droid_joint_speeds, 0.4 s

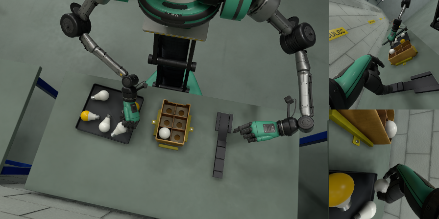R joints 27 45 -67 111 -12 -57 18, 464 -149 929, 52 -48 -71, 67 74 0, 27, tips 15 17 124, 15 74 125, 6 44 63, -10 41 57, -21 41 52. L joints 8 61 -6 81 121 -80 -88, 413 362 1034, 11 -36 -93, -23 90 -38, 43, tips 15 -7 124, 15 -86 126, 7 -44 74, -10 -40 66, -21 -39 59. Torso joints 418. Base. Camera 651 85 1941, -28 -6 -96, -20 98 -1

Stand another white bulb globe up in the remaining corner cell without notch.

[0.29, -0.12, 0.15, 0.10, 0.96, -0.18, -0.20, 0.88, 0.000, 0.000, 0.000, 0.000, 0.000, 0.000, 0.000, 0.003, -0.001, 0.000, 0.003, -0.003, -0.001, 0.002, -0.002, -0.01, 0.00, 0.00, 0.00, 0.00, 0.00, 0.00, 0.55, 0.000, 0.000, 0.000, 0.000, 0.000, 0.000, 0.000, 0.000, 0.000, 0.000, 0.000, 0.000, 0.000, 0.000, 0.000, 0.001, 0.000, 0.000, 0.000]
